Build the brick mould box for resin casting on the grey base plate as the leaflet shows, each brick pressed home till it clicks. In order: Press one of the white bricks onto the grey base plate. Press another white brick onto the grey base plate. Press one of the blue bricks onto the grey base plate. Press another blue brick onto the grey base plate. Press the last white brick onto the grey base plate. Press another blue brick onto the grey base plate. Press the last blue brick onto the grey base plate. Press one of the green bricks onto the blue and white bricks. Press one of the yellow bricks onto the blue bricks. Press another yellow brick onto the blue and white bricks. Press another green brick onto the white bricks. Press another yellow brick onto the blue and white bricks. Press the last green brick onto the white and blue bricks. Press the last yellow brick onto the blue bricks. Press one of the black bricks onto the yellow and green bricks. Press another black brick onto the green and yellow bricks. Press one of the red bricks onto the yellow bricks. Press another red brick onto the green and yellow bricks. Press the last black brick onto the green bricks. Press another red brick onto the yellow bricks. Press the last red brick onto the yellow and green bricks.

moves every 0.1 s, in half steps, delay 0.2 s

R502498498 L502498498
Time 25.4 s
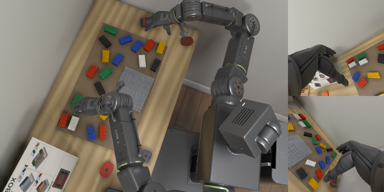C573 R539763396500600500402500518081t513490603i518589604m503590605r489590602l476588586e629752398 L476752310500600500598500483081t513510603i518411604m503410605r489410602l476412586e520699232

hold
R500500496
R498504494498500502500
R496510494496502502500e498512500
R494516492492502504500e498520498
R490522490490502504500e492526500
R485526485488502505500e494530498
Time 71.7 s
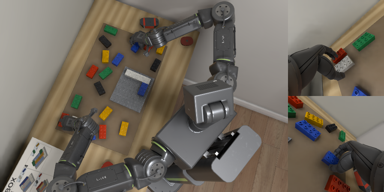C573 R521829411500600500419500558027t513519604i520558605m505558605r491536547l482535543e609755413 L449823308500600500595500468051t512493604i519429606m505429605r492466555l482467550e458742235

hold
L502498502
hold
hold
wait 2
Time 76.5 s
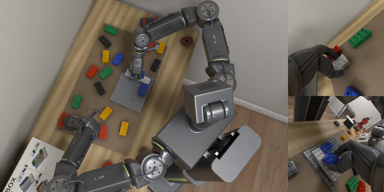C573 R522816368500600499487499401027t514519604i519558605m505558605r491536547l482535543e591755413 L450829309500600500595500469037t513486604i520435605m505436605r492466555l482468550e456750236

R502498460500450500500t499515496
R502498460500448500500e443502487
R502498460500450500500e443498485
R502500460500450500500e439480481
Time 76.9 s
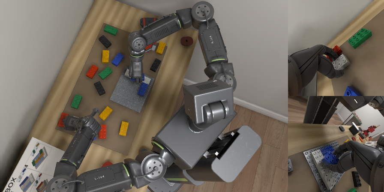C573 R522817364500600500509500400027t513519604i519558605m505558605r491536547l482535543e584756412 L450829309500600500595500469037t513486604i520435605m505436605r492466555l482468550e456750236

R502500460500450500500e437466477
R502498462500448500500e431456471
R502498462500450500500e431456467
R502498462500450500500e436458465
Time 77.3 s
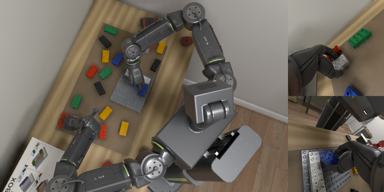C573 R522817357500600500538500407027t512518604i519558605m505558605r491536547l482535543e574753409 L450829309500600500595500469037t513486604i520435605m505436605r492466555l482468550e456750236

R504500462500450500500e434460459
R504500462500450500500e436468457
R502500460500450500500e438464453
R502502460500450500500t502515496e440476453
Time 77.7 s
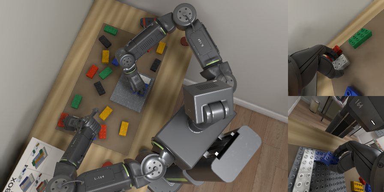C573 R522816351500600500563500422027t512518604i519558605m505558605r491536547l482535543e563746403 L450829309500600500595500469037t513486604i520435605m505436605r492466555l482468550e456750236

R502504462500450500500e444490455
R504506466500452500500e452498460
R503510468498456500500e456496460
R503512468500470500500e462486460
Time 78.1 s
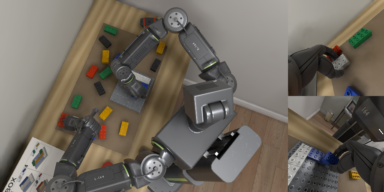C573 R522817344501600500583500444027t513518604i519558605m505558605r491536547l482535543e553741395 L450829309500600500595500469037t513486604i520435605m505436605r492466555l482468550e456750236

R504516466e468492466
R503526476e477506479 Lm500499501
R505536488e484520489
R504538500e492522498
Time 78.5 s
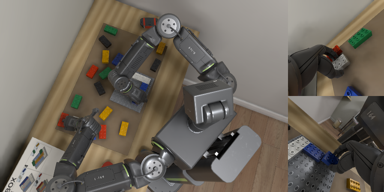C573 R523819338501600500592499462027t513518604i519558605m505558605r491536547l482535543e546740388 L450829309500600500595500469037t513486604i520435605m505436605r492466555l482468550e456750236

R506532506
R506522508
R506516508
hold
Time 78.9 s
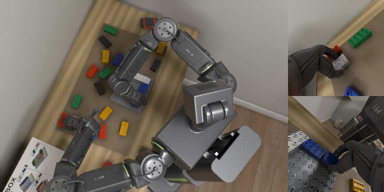C573 R523825337501600500593499462027t513518604i519558605m505558605r491536547l482535543e544743387 L450829309500600500595500469037t513486604i520435605m505436606r492466555l482468550e456750236

Lm500499499
hold
hold
hold
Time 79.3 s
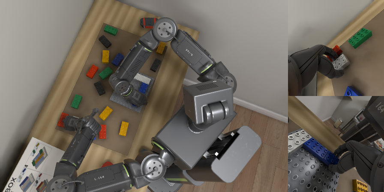C573 R523827338501600500593499462027t513518604i519558605m505558605r491536547l482535543e545744388 L450829309500600500595500469037t513486604i520435605m505436606r492466555l482468550e456750236

R502500500500498502500 Lt500496500i500505500m500504500
hold
R504500502 Lt500496500i500505500m500504500
R504502502 Lt500497500i500505500m500504500
Lt500501500i499500500m500504500
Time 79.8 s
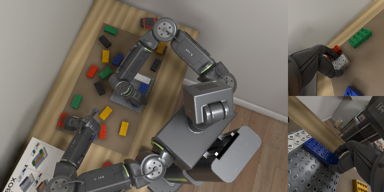C573 R523827338500600500593500463027t513519604i519558605m505558605r491536547l482535543e545744388 L450829309500600500595500469032t513483604i520439605m505438605r492466555l482468550e456750236

R502504502 Li500499500m500504500
Lt500496500i500502500m500501500
Lt501489498i500506499m500502499r500500498l501499499
Lt501483496i499508498m500504498l501499498
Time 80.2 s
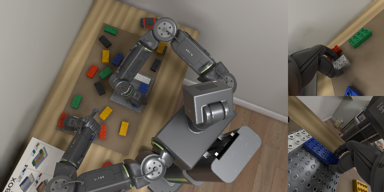C573 R523827338500600500593500463027t513519604i519558605m505558605r491536547l482535543e545744388 L450829309500600500595500469030t513484604i520440605m505441605r492466555l482468550e456750236

Lm500506498r500500497
Lt501485497i499509498m500507498l501500498
Lr500500498l500500498
R502502500 Lr500500498
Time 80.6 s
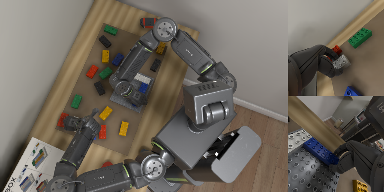C573 R523827338500600500593500463027t513519604i519558605m505558605r491536547l482535543e545744388 L450829309500600500595500469027t513481604i520441605m505441605r492466553l482467548e456750236

R502500498 Lr500500498l500500498
R502500496500502500500
Li499508498r500500498l500499498
R502502498
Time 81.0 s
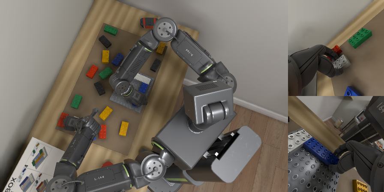C573 R523827338500600500593500463027t513519604i519558605m505558605r491536547l482535543e545744388 L450829309500600500595500469027t513481604i520442605m505441605r492466551l482467546e456750236

R502504500
Lr500499498l500499498
R502504500
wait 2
R502508500t502526492i499488497m499487496r500500501 Lr500499500
R502514500t505539482i498480493m499481492l500499501
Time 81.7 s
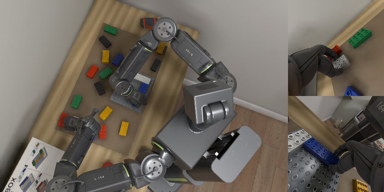C573 R523827338500600500593500462027t513519604i519558605m506558605r491536547l482535543e545745388 L450829309500600500595500469027t513481604i520442605m505441605r492466547l482465543e456750236

R502520500t505542478i498478491m499479490
R502524500t506543478i497477491m499478490l500500499
R502524500i497478491r500501499l500500499
R502522500t505543477
hold
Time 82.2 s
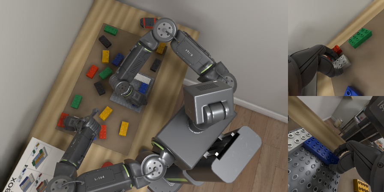C573 R523828338500600500592500462025t514520604i520557605m507557604r491536548l481535544e544746388 L450829309500600500595500469027t513481604i520442605m505441605r492465547l482465543e456750236

hold
hold
R502508502t501524492i498489497m497489496e496500496
R502498500t500499500i500499500m500499500
R502496500i500501500m500501500
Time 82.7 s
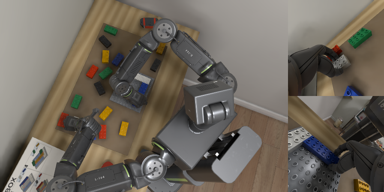C573 R523829338500600500592500462025t514519604i520557605m509557604r491536547l481535543e544746388 L450829309500600500595500469027t513481604i520442605m505441605r492465547l482465543e456750237

R502494500t500499500i500501500m501501500
R502490500t500499500i500502500m501501500
R504482498t500498500i500502500m501502500
R514464497t500492500i500509500m500509500r500498502l501499503 L504490500
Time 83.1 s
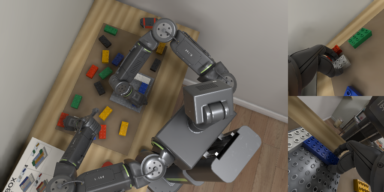C573 R523828338500600500593500462030t514516604i520559605m509559604r491536547l481535543e544745387 L450829309500600500595500469027t513481604i520442605m505441605r492465547l482465543e456750236

R522450497500502500500t499490500i500513500m499512500r500499503e518466509 L504478500e502504490
R522454503500512500500t499493500i500509500r500498505l501499505e527468517 L504462500e505504482
R515470513500526500500m497505500e533478524 L504450500e505500476
R509484524500538500500r500500502e539490532 L512448505500512500500
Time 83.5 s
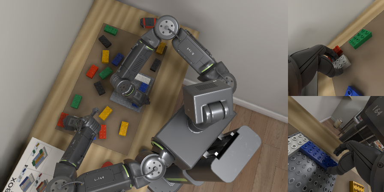C573 R525822338500600500592500461048t514508604i520569605m509568605r491535549l482534545e546742388 L450827309500600500595500469027t513481604i520442605m505441605r492465547l482465543e456750236

R507492530500546500500m498500501r500500502l500500501e544494536 L522450511500526500500
R506496534500550500500l500500501e548498538 L537460518500540500500
R504498534498550500500t500501500r500500502l500500501e548498536 L549472524500546502500t502485496r499499499
R502498534498550500500r500500502l500500501e550506538 L557484527500548502500e502508496
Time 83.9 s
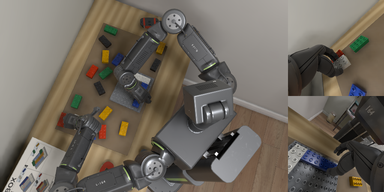C573 R526819341500600500582500443052t513507604i520571605m506571605r492534553l482533548e552739393 L452819310500600500592500461027t513481604i520442605m505441605r492465547l482465543e458749232

R500500536500550500500e552520538 L561492531500548500500
R498500536500550500500e558528541 L563496531500548500500
R496500536500552500500l501500501e560534541 L563498531500548500500e495512514
R494500534500552500500e556526535 L563498531500548500500e493510514
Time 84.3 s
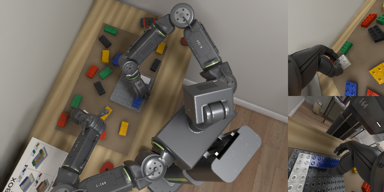C573 R526819347500600500562500421051t513507604i520571605m506571605r492534555l482533549e561739400 L461817315500600500578500438027t513481604i520442605m505441605r491464547l482465542e458749230

R494500534500550500500 L563500529500548500500
R493500532500550500500 L563500529500550500500
R490500534500550500500e551518522 L563500529500550500500
R490500534500550500500e551516520 L563498531500548498500
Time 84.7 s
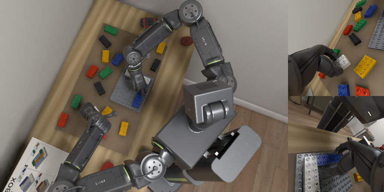C573 R525819353500600499536499407051t513507604i520571605m506571605r492534555l482533550e570743406 L471816320499600500558500418027t513481604i520442605m505441605r491464547l482465542e457751233

R490500534500550500500e545514516 L563498531500548498500
R489498531502550500500 L563498531500548500500
R487498529502552500500 L563500529500548500500
R487498529502550502500 L563500529502550500500
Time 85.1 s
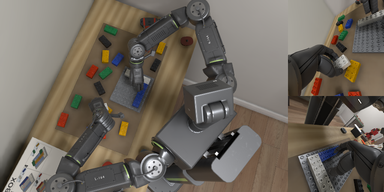C573 R523819359501600499507499400051t513507604i520571605m506571605r492534555l482533550e579746409 L481816326500600500532500405027t513481604i520442605m505441605r491464547l482465542e456750239

R487498529500550502500 L563500529500550498500e493482554
R487500531500550502500 L563498531500548498500e495478560
R485500529500550500500e530502505 L561498531500548500500e497476564
R485500529500552500500 L563500529502548500500e499478564
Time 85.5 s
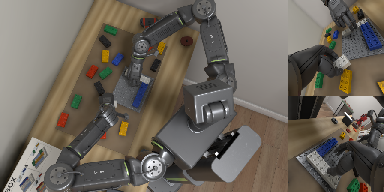C573 R520819364500600500478500403051t513507604i520571605m506571605r492534555l482533550e585745411 L491816331499600500504500400027t513481604i520442605m505441605r491464547l482465542e454748246

R483498527500552500500 L561502529502548500500
R483498527500550500500 L555506525500544498500
R483498527500550500500e518490501 L547510522500538498500
R483498529502550500500e516496501 L539514518500524498500
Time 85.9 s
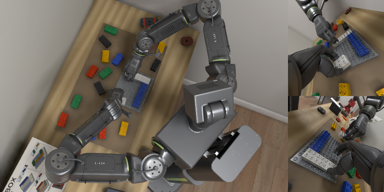C573 R517819369500600499450500414051t513507604i520571605m506571605r492534555l482533550e590744412 L501817336499600500476500403027t513481604i520442605m505441605r491464547l482465542e454744257

R481498527502550502500e518504503 L535518516
R481498527500550502500e516508503 L526528509
R481500525500550502500e512508503 L516536503
R481500525500552500500e510508502 L510538498
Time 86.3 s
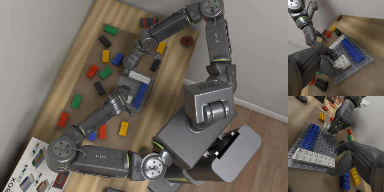C573 R514819374500600500427500432051t513507604i520571605m506571605r492534555l482533550e593743412 L508819340500600500463500407027t513481604i520442605m505441605r491464547l482465542e454743266

R479498525500552500500e506508502 L508532496
R479498525500552500500e496504500 L508524494
R479498525500550500500e494500500 L508516494
R479500525500550500500 L506508496
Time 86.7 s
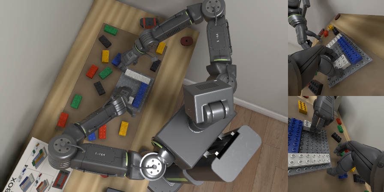C573 R510819379500600499410500456051t513507604i520571605m506571605r492534555l482533550e595744412 L510825340500600500463500407027t513481604i520442605m505441605r491464547l482465542e454749269

R479500525502552500500
R479500525502552500500
R479500523502550502500
R485500515500536502500
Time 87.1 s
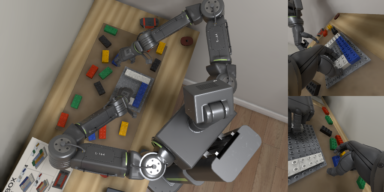C573 R507819383500600500401500484051t513507604i520571605m506571605r492534555l482533550e593745412 L510827339500600500463500407027t513481604i520442605m505441605r491464547l482465542e453751270

hold
hold
hold
hold
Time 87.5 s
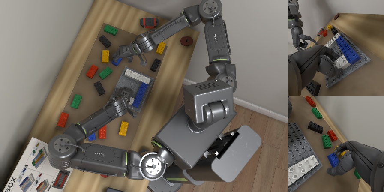C573 R504820386500600499400500503051t513507604i520571605m506571605r492534555l482533550e592747412 L510827339500600500463500407027t513481604i520442605m505441605r491464547l482465542e453751270

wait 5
R496500508500516500500
R487504515500532500500
R481506521500546500500
R479508523502550500500
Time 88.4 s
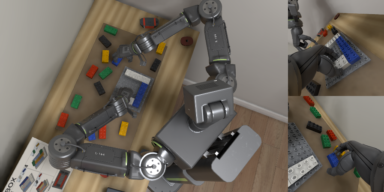C573 R504820386500600499400500508051t513507604i520571605m506571605r492534555l482533550e592748412 L511827339500600500463500407027t513481604i520442605m505441605r491464547l482465542e453751270

R479508523502550500500e460514494
R479510521502550500500e460512494
R483512515502542500500e464512494
R490512510500534500500e470512495
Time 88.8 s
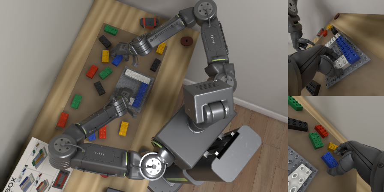C573 R500821391500600500406500535051t513507604i520571605m506571605r492534555l482533550e588751412 L511827339500600500463500407027t513481604i520442605m505441605r491464547l482465542e453751270

R496508506
R500504502500510500500
hold
hold
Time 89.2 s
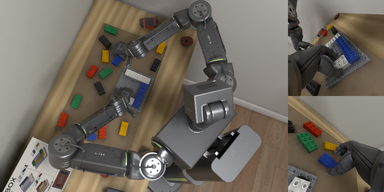C573 R498823392500600500414500552051t513507604i520571605m506571605r492534555l482533550e583752411 L511827339500600500463500407027t513481604i520442605m505441605r491464547l482465542e453751270

hold
R500516496502502500500t500503500i500496500m500497500 L502502498
R498532494502504500500t500506500i500494500m500495500 Lt503485497m499507498
R498536494m500495500
R500526496t499505500i500495500m500495500
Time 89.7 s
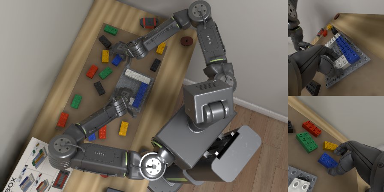C573 R498824392500600500415500553050t513508604i520570605m506571606r492534555l482533550e582753411 L511827339500600500463500407027t513481604i520442605m505441605r491464547l482465542e453751270

R502514498t499504500i500495500m500494500 L502502498
Rt500504500m500494500 L502504498
Rt500504500i500496500m500494500
Rt500504500i500496500m500494500
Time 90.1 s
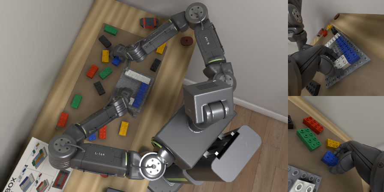C573 R498829392500600501416500554037t513514604i520563605m506564606r492534555l482533550e581756411 L511827339500600500463500407027t513481604i520442605m505442605r491464547l482465542e453752270

Rt500504500i500496500m500494499
Rt500499500i500496500m500499499
Rt500505499i499499500m499497499
Rt501512498i499497499m499495498r500500498l500500498
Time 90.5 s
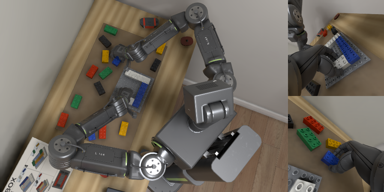C573 R498829392500600501416500554029t513517605i520558605m506558606r492534555l482533550e581756411 L511827339500600500463500407027t513481604i520442605m505442605r491464547l482465542e453752270

Rt501517496i499495498m499492497
Rr500500498
Ri499493498m500491497r500500498l500500498
Ri499493499r500500498
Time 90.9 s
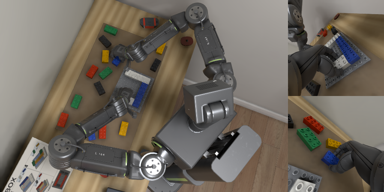C573 R498829392500600501416500554027t513518604i520558605m505558605r492534554l482533548e581756411 L511827339500600500463500407027t513481604i520442605m505442605r491464547l482465542e453752270

Rr500500498l501500498 L502506498t505473491i499513497m500512496r500500501l500500501
L502510498t506460481i498520493m500519491
Rr500500498l500500498 L502516498t507457477i497522492m499521490
L502520498t507456476i496523491m499521490
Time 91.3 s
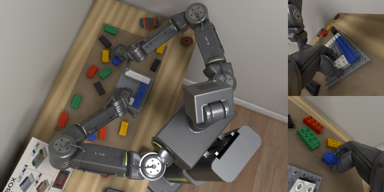C573 R498829392500600501416500554027t513518604i520558605m505558605r492534551l482533546e581756411 L511827339500600500463500407026t513481604i520443605m505442605r491464547l481465543e453752270

L502524498r500500499
Rm500492498r500501498l500501498 L500524500t507457477i498524491l501500499
L500522500
hold
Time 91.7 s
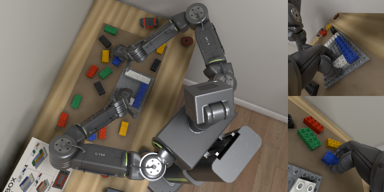C573 R498829392500600501416500554027t513518604i520558605m505557605r492534550l482533545e581756411 L511829339500600501463501407025t512480604i516443605m506442604r491464547l481465543e453753270

hold
Rt500515497r500501499l500501499
hold
hold
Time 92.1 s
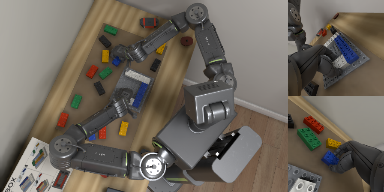C573 R498829392500600501416500554027t513518604i520558605m506558606r492535548l482534543e581757411 L511829339500600501463501407025t511481604i515443605m506443604r491464547l482465542e453754270

L500506500t503475492i502513496m499511496
L502498500t500499500i500501500m500501500
R500498500 L502496500t500501500i499499500m500499500
L502494498t500501500i499498500m500498500
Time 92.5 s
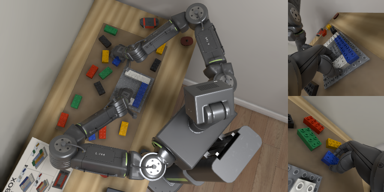C573 R498829392500600501416500554027t512518604i520558605m506558606r492536547l482535542e581757411 L511829339500600500463500407026t512481604i516443605m506443604r491464547l482465542e453753270

R502490498 L502490498t500500499i499498500m500498500
R502480498 L502482498t500501499i499497500m501498500
R502462498 L502464498t501508499i501491500m501492500r500500502l500501503
R502450494 L496450496500504502500t501512500i502487500m500488501r500501503
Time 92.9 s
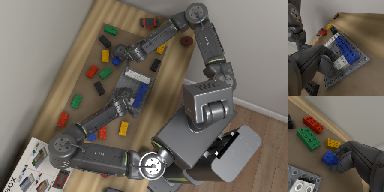C573 R498829392500600501416500554027t512518604i520558605m506558606r492536547l482535542e581756411 L511828340500600500463500407031t511484604i515441605m505441604r491464547l482465542e453753270

R507440468500494502500e508464500 L477452479500514502500t501508500i502490500m500491501r500502506l500502505
R517442435500486500500e500464498 L456468460500528500500t500503501r500501504l500501502e507438442
R525458399500480500500e490472496 L437484443500540500500i503499500r500500503e504452416
R530478377500478500500e476488493 L427492437500546500500r500500502l501500501e502486404
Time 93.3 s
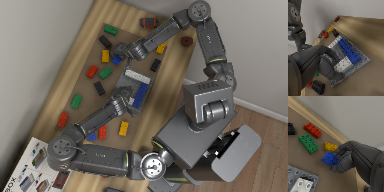C573 R498820390499600500415499553027t512518604i520558605m506558606r492536547l482535542e582753411 L509821338499600500459500409052t512494604i517429605m505430605r491466551l482467546e454746268

R532498377498478500500e466502490 L421496434500548500500t501499500e501528390
R529510391498480500500e462510490 L421498432500550500500r500500502e503558388
R522516417 L421498430500552498500l500500501
R517520441 L421498428500554498500r500500501l500500501
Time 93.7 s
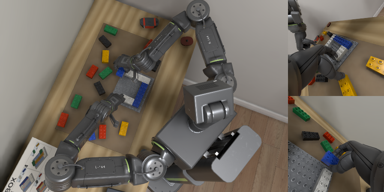C573 R503817371499600500409499542027t512518604i520558605m506558606r492536547l482535542e579749410 L497819327499600500437499422051t512493605i520429605m506429605r491466554l482467548e454742252

R512528467 L421500426500554498500l500500501
R509538486 L423500426500552498500l500500501
R506538498 L421504428498552500500l500500501
R506534506500498500500 L423508430498550500500e507508480
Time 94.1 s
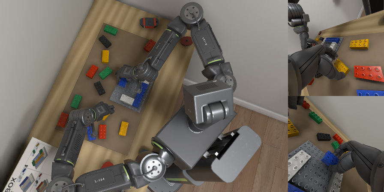C573 R506821361499600500408499538027t512518604i520558605m506558606r492536547l482535542e574752408 L483819316500600501417500444051t513493604i520429605m506429605r492466555l482467549e456751236

R506524508 L437518441498546500500
R506518508 L452524456498538500500
L473520473498526502500
hold
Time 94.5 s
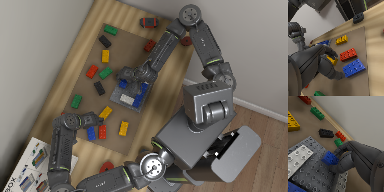C573 R506826362500600500407500537027t512518604i520558605m506558606r492536547l482535542e574756409 L471821305501600501405501469051t513493604i520429605m506429605r492466555l482467550e458754231

L496504496
hold
hold
hold
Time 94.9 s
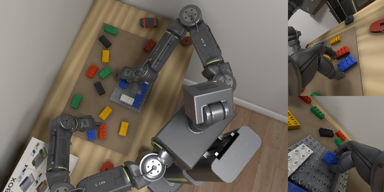C573 R506827362499600500407499537027t512518604i520558605m506558606r492536547l482535542e574757409 L468823302500600501403500477051t513493604i520429605m506429605r492466555l482467550e458754232

R504500502500504500500 L502518502t500497500i500503500m500503500
R504498502 L500534504498502500500t500495500i500505500m500505500
R504500502500504500500 L500536504t500495500i500505500
R504502502 L502526504t500495500i500505500m500505500
Lt500496500i500505500m500505500
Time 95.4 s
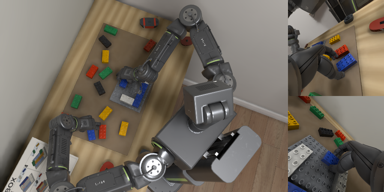C573 R506827362499600500408500539027t512518604i520558605m506558606r492536547l482535542e574757409 L468826303500600500403500477046t513491604i520431605m506432605r492466555l482467550e457755233

R504504502 Lt500496500i500505500m500505500
L502500500t500496500i500505500m500505500
Lt500496500i500505500m500505500
Lt499496500i500505500m500505500
